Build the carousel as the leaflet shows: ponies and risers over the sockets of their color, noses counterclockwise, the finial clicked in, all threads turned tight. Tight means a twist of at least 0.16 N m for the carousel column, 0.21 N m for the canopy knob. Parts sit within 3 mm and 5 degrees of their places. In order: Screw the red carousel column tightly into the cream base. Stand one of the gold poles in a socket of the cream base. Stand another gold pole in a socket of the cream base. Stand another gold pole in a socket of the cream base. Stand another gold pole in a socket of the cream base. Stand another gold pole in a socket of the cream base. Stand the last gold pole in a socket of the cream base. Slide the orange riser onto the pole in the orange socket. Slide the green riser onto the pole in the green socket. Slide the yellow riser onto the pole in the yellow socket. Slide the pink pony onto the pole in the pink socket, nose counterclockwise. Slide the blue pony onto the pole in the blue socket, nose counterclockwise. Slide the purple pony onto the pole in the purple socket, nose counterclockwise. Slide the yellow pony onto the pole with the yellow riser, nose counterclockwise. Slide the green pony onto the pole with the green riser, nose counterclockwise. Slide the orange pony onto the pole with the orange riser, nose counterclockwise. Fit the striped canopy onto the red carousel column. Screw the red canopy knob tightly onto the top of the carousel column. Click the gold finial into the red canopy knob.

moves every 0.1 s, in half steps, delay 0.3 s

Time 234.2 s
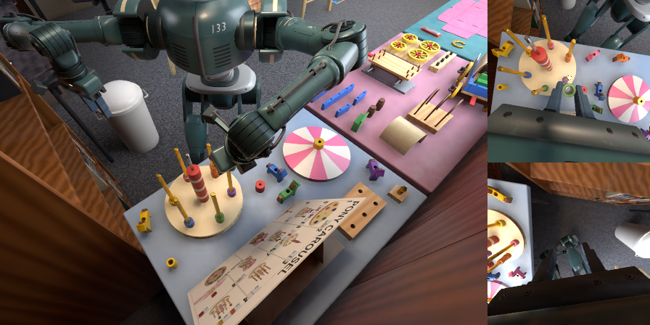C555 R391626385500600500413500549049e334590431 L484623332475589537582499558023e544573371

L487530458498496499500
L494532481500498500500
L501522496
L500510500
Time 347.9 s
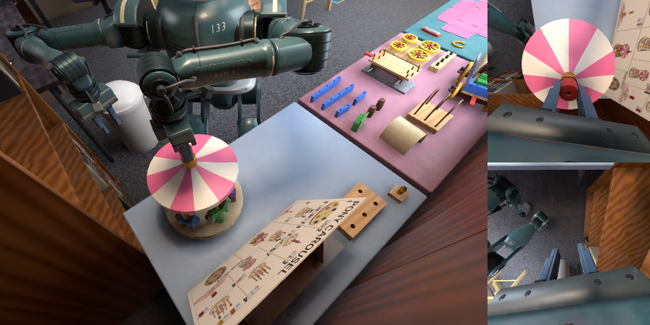C555 R390643386501600501439502421035e333598434 L461618340500600500524500403031e530572369

L502500501500618500500
L502500501500618500500e499514494
L502500501500618500500
L502500501500618500500e498510496
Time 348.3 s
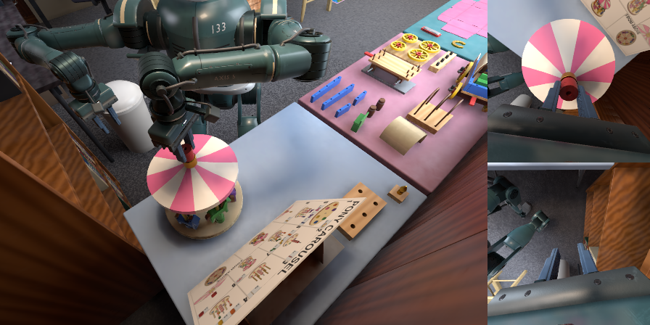C555 R390643386501600501439502421035e333599434 L461618340500600501443500418031e530576368

L502500501500618500500
L502500501500618500500
L502500501500618500500e500510497
L502500501500618500500
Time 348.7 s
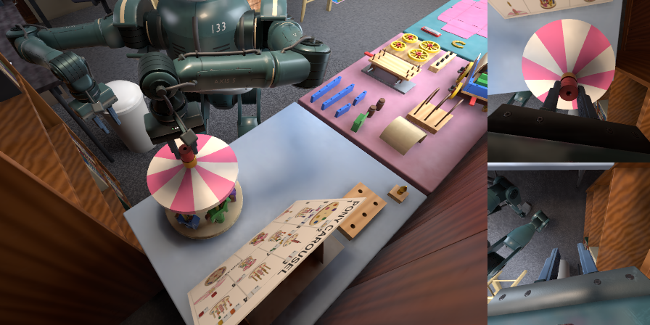C555 R391643386501600501439502421035e333598434 L461618340500600501401500488031e529579367

L502500501500610500500
L500500500500570500500
L500500500500528500500
hold
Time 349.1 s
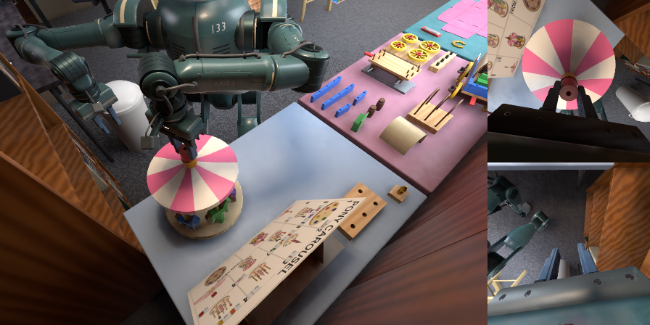C555 R390643386501600501439502421035e333598434 L461618340500600501425499566031e529581366

hold
L502500501500500500514
hold
hold
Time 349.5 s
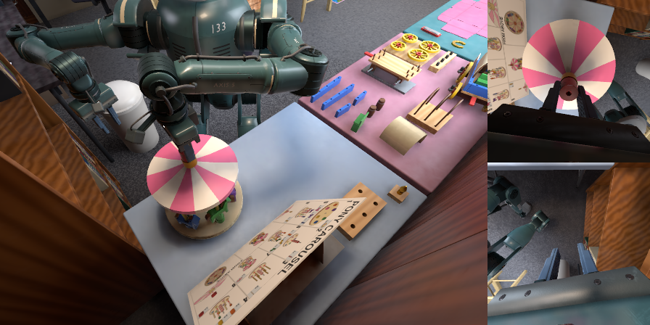C555 R391643386501600501439502421035e333598434 L461618340500600501441499581031e529582366

hold
L498500499500492500500
L500500500500452500500e500488503
L500500500500410500500
